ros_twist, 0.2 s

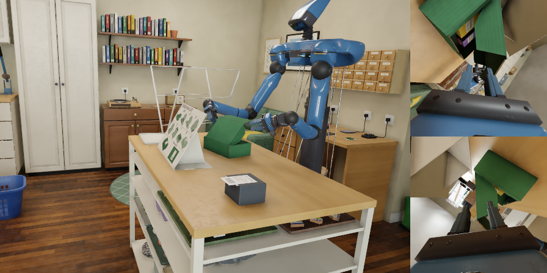R 626 -65 984, 23 91 -33, -67 -9 -73, 40. L 495 184 996, 60 -74 -31, 56 11 82, 30. Base. Camera 1389 1654 1309, -38 -90 -22, -93 38 5

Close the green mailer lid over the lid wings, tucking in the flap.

right_twist: {linear: {x: 0.000, y: 0.000, z: 0.000}, angular: {x: 0.00, y: 0.00, z: 0.00}}
right_gripper: {position: 0.040}
left_twist: {linear: {x: -0.029, y: 0.136, z: -0.025}, angular: {x: -0.03, y: 0.04, z: 0.04}}
left_gripper: {position: 0.030}
cmd_vel: {linear: {x: 0.000, y: 0.000}, angular: {z: 0.00}}
